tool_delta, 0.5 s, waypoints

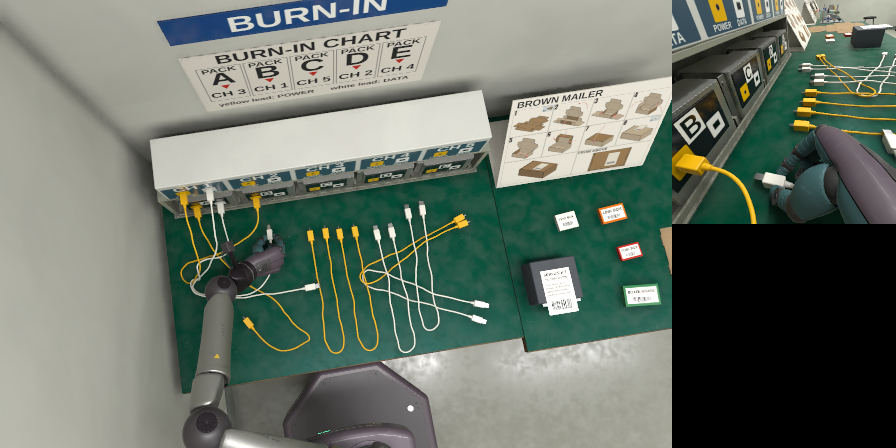R -171 1566 261, -5 75 66, 100 0 8, 2, tips 15 33 124, 16 57 125, 6 44 72, -10 40 63, -21 39 57. Base. Camera 1581, 0 98 19, 100 0 0

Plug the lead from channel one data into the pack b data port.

R521501476511500509498t501514496i502486495m500500495r500501495l500501497 B500500500
